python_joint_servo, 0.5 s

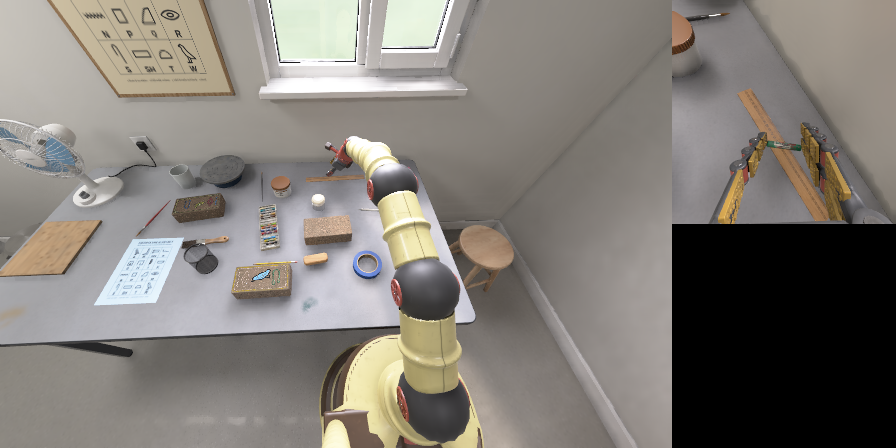R joints -6 46 22 48 29 30 100, 952 164 79, 53 30 -79, 80 -49 35, 54. Torso joints 69. Base. Head -3 53. Camera 54 189 812, 60 -3 -80, -5 -100 0
arm.servo_j([-0.103, 0.811, 0.392, 0.844, 0.503, 0.526, 1.752])
arm.gripper.move(0.054)
torso.move(0.069)
base.move(0.000, 0.000, 0.000)
head.move(-0.050, 0.921)

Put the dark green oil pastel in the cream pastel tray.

arm.servo_j([-0.238, 0.645, 0.415, 0.987, 0.207, 0.652, 1.448])
arm.gripper.move(0.044)
